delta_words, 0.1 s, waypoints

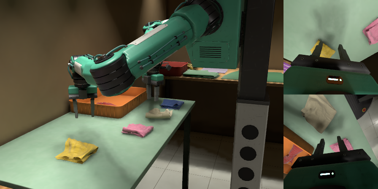R 51 365 1317, 0 100 0, 62 0 -79, 44. L -238 368 1079, 1 100 0, 98 -1 18, 54. Base. Camera 489, 0 26 97, 100 1 0

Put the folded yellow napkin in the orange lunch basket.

R right 1 up 2 near 21 ccw 5 L left 1 down 2 near 14 ccw 8 B500500500
